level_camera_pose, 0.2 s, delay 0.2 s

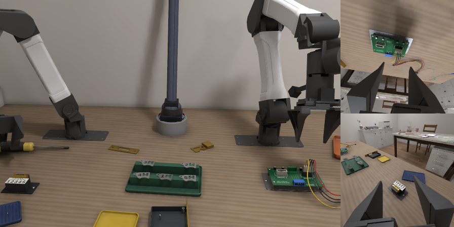R -396 363 728, 62 25 -74, -72 -18 -67, 75. L 334 369 722, -3 92 -38, 100 0 -8, 60. Camera 484, 0 39 92, 100 0 0
R401591432562525426428482433075 L583592431497592462600500492060

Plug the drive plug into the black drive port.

L584586435497583444600499493060
